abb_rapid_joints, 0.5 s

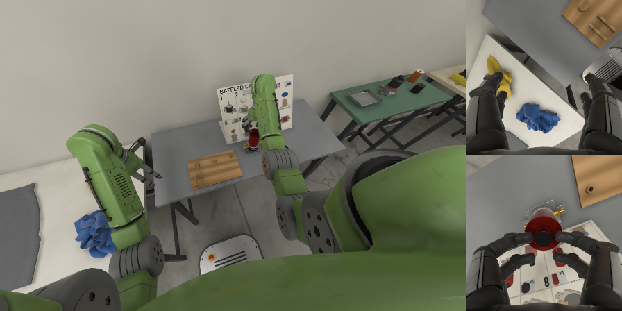R joints 11 17 47 48 122 146 42, 588 -291 129, 0 0 -100, 35 94 1, 29, tips 18 -23 130, 18 23 131, -18 22 130, -18 -22 130. L joints 5 -26 76 79 116 153 148, 483 235 196, 26 3 -97, -76 -61 -22, 126, tips 18 74 147, 18 -74 147, -18 -74 147, -18 74 147. Torso joints 767. Base. Head -17 57. Camera 100 -21 750, 51 -16 -84, -30 -95 0
T_ROB_R: MoveAbsJ [10.6,17.1,47.2,47.6,122.1,145.5,42.0], vmax, fine, tool0;
T_ROB_R: g_MoveTo 29.5;
T_ROB_R: Set_thumb [18.5,-22.5,130.5];
T_ROB_R: Set_index [18.4,23.0,130.8];
T_ROB_R: Set_middle [-18.4,21.8,130.1];
T_ROB_R: Set_ring [-18.4,-22.4,130.2];
T_ROB_L: MoveAbsJ [5.3,-25.7,76.3,79.2,115.6,152.9,148.3], vmax, fine, tool0;
T_ROB_L: g_MoveTo 126.1;
T_ROB_L: Set_thumb [18.4,74.0,146.6];
T_ROB_L: Set_index [18.4,-74.1,146.5];
T_ROB_L: Set_middle [-18.4,-74.1,146.5];
T_ROB_L: Set_ring [-18.4,74.1,146.5];
Set_torso [766.8];
Set_base [0.0,0.0,0.0];
Set_head [-17.5,57.4];

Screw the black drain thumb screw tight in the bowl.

T_ROB_R: MoveAbsJ [8.6,11.8,59.5,37.4,126.9,139.2,-20.0], vmax, fine, tool0;
T_ROB_R: g_MoveTo 29.2;
T_ROB_R: Set_thumb [18.4,-22.5,130.5];
T_ROB_R: Set_index [18.4,22.7,130.6];
T_ROB_R: Set_middle [-18.4,21.3,129.6];
T_ROB_R: Set_ring [-18.4,-22.7,130.3];
Set_base [-0.1,0.0,0.0];
